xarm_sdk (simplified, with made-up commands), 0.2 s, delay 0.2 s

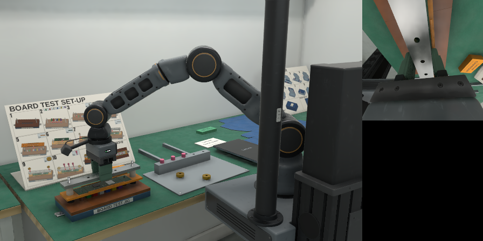R 334 468 890, 0 0 -100, 99 17 0, 36. Base. Camera -693 756 1322, 85 -47 -25, -48 -88 -1
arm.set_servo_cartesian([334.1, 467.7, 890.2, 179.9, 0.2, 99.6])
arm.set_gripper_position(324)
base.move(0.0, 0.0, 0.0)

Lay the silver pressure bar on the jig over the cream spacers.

arm.set_servo_cartesian([334.5, 467.0, 890.1, 179.9, 0.1, 99.6])
arm.set_gripper_position(459)
base.move(0.1, 0.0, 0.0)
